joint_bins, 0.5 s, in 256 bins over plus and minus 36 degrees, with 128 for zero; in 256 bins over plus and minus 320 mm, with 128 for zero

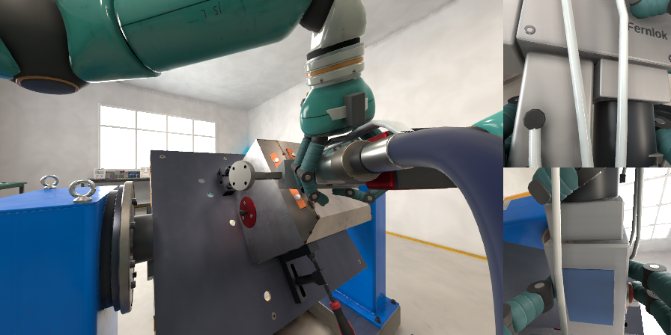R joints 105 72 -115 84 24 56 71, 546 -149 1081, 12 97 -23, 13 21 97, 54, tips 0 -29 146, 12 39 146, -12 45 147. L joints 104 27 -64 99 -108 86 10, 461 -118 1070, 41 -25 -88, 5 -96 29, 71, tips 0 51 144, 12 -39 146, -12 -35 145. Torso joints 473. Base. Head 3 0. Camera 199 5 1098, 100 5 0, 5 -100 0

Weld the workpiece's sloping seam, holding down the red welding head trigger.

124 129 128 130 128 128 124 80 128 128 128 128 128 128 128 128 128 126 126 126 131 125 127 132 114 128 128 128 128 128 128 128 128 128 128 128 128 128 128 128
